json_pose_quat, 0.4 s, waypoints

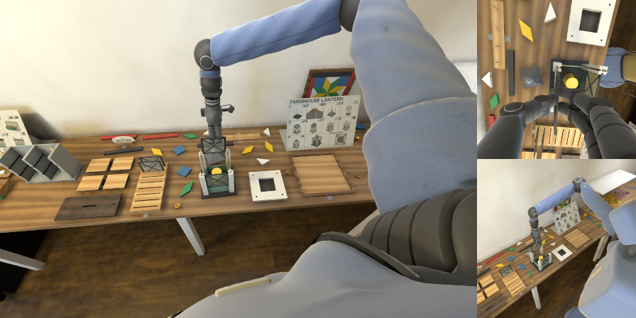R 763 -204 270, -3 4 -100, -96 27 4, 0, tips 0 -9 175, 15 11 178, -15 11 178. Base. Camera 128 -39 902, 58 -26 -77, -40 -91 0
{"arm": {"position": [0.763, -0.204, 0.270], "rotation": [0.003, -0.606, 0.795, 0.025], "gripper": 0.000, "thumb": [0.000, -0.009, 0.175], "index": [0.015, 0.011, 0.178], "middle": [-0.015, 0.011, 0.178]}, "base": [0.000, 0.000, 0.000]}

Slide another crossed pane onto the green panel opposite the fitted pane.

{"arm": {"position": [0.764, -0.200, 0.264], "rotation": [-0.013, -0.605, 0.796, 0.014], "thumb": [0.000, 0.004, 0.169], "index": [0.015, -0.005, 0.170], "middle": [-0.015, -0.006, 0.170]}}
